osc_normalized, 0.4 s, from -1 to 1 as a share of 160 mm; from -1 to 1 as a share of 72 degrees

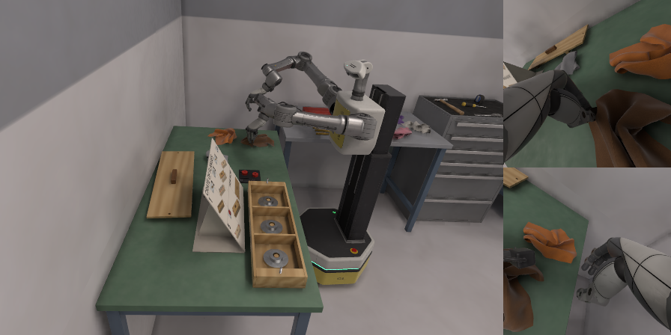R 554 -352 162, 0 0 -100, 97 -26 0, 37, tips 14 24 134, 26 78 135, 7 77 135, -11 44 71. L 587 -131 41, 0 0 -100, -85 -53 0, 0, tips 17 -41 135, 18 -56 136, 7 -48 68, -11 -47 60. Base. Camera 814 1566 866, -12 -85 -51, -99 10 7

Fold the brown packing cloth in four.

[0.000, 0.000, 0.000, 0.000, 0.000, 0.000, 0.28, 0.000, 0.000, 0.000, 0.000, 0.000, 0.000, 0.000, 0.000, 0.000, 0.000, 0.000, 0.000, 0.000, -0.003, 0.046, 0.000, 0.000, 0.000, 1.00, 0.000, 0.000, 0.000, 0.000, 0.000, 0.000, 0.000, 0.000, 0.000, 0.000, 0.000, 0.000, 0.000, 0.000, 0.000]
